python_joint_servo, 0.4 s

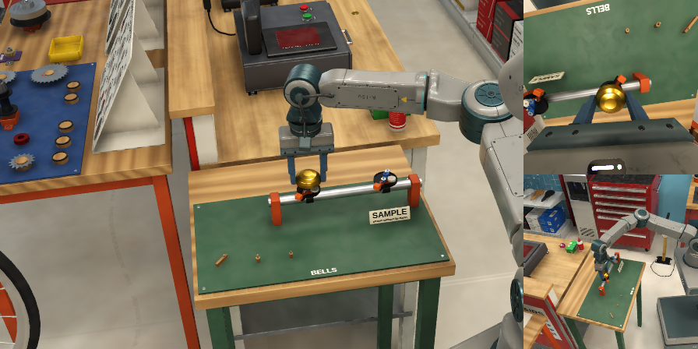R joints 29 74 87 79 106 -90 -106, 654 95 115, 0 0 -100, 43 90 0, 54. Torso joints 561. Camera -450 691 1080, 73 -32 -60, -46 -89 -8
arm.servo_j([0.512, 1.293, 1.516, 1.374, 1.859, -1.574, -1.842])
arm.gripper.move(0.054)
torso.move(0.561)

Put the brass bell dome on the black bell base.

arm.servo_j([0.512, 1.304, 1.505, 1.381, 1.850, -1.559, -1.838])
arm.gripper.move(0.044)
